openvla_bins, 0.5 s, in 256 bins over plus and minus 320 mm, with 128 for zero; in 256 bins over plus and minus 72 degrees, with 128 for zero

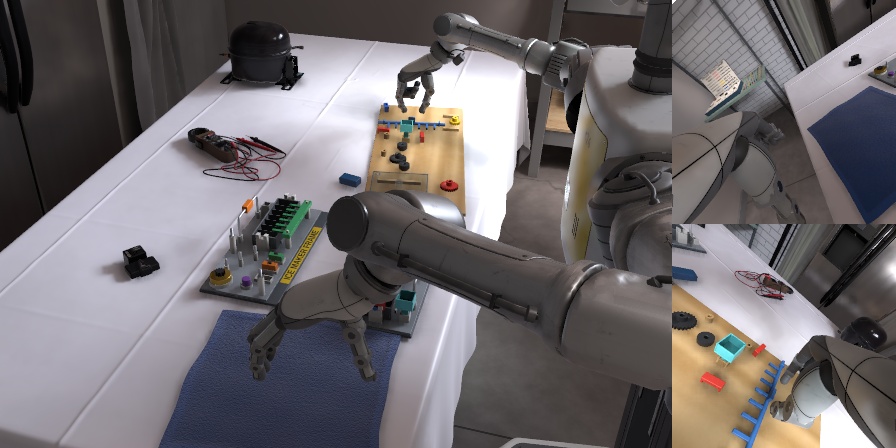R 201 -302 1979, 1 84 54, -99 -5 9, 16, tips 15 28 134, 16 73 135, 7 47 80, -11 43 72. L -22 162 890, 1 84 54, 99 8 -13, 104, tips 9 10 133, 25 -112 135, 6 -113 135, -11 -113 131. Base. Camera 875, -1 -84 -54

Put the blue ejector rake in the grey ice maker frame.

128 128 127 128 128 128 40 128 128 128 128 128 128 128 128 128 128 128 128 128 128 128 128 128 128 255 128 128 128 128 128 128 128 128 128 128 128 128 128 128 128
